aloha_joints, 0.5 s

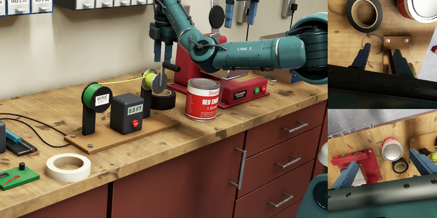R joints 126 3 -101 78 -53 89 -108, 413 57 345, 0 0 -100, 0 100 0, 110. L joints 72 12 -34 54 42 -115 99, 607 192 187, -2 -2 -100, -97 22 1, 50. Torso joints 488. Camera -537 1409 647, 63 -69 -35, -71 -70 9
[1.253, 0.211, -0.599, 0.936, 0.738, -2.012, 1.720, 0.45, 2.203, 0.044, -1.769, 1.363, -0.921, 1.560, -1.890, 1.00, 0.488]

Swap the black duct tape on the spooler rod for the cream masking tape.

[1.479, 0.611, -1.016, 1.140, 1.363, -2.023, 2.168, 0.45, 2.200, 0.045, -1.771, 1.369, -0.924, 1.555, -1.888, 1.00, 0.490]
